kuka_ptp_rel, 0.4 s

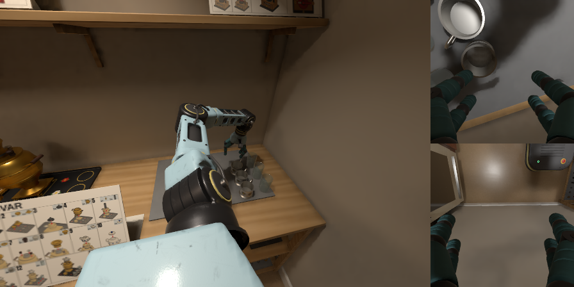R joints 24 128 -16 102 -54 95 90, 331 -478 1209, 0 0 -100, 0 100 0, 112, tips 19 -66 131, 19 66 131, -19 66 131, -19 -66 131. L joints 36 96 -56 73 -88 81 144, 296 674 947, -18 9 -98, -95 24 20, 71, tips 18 44 131, 19 -44 131, -19 -43 131, -19 44 132. Torso joints 742. Base. Head 78 36. Camera 70 86 1458, 17 79 -59, 98 -21 0

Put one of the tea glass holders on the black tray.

R: PTP_REL {A1 0.26, A2 0.04, A3 -0.19, A4 0.11, A5 0.00, A6 0.01, A7 -0.03}
L: PTP_REL {A1 -0.12, A2 -6.69, A3 1.17, A4 -4.70, A5 -3.58, A6 1.08, A7 0.29}
L: GRIP(71.4)
